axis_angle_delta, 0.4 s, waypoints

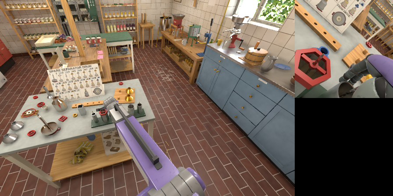R 728 -46 89, 2 -4 -100, 94 -33 3, 50, tips 15 15 122, 23 80 123, 7 79 123, -8 29 68, -17 31 59. Base. Camera 25 123 833, 61 -43 -67, -57 -82 0

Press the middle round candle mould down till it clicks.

position: -0.2 0.0 3.1; rotation: 0.88 0.47 -0.01 2.6; gripper: 4.8; thumb: 0.0 0.2 0.0; index: 0.0 -0.1 0.0; middle: -0.1 0.0 0.0; ring: -0.1 0.2 0.9; little: 0.0 0.1 1.0
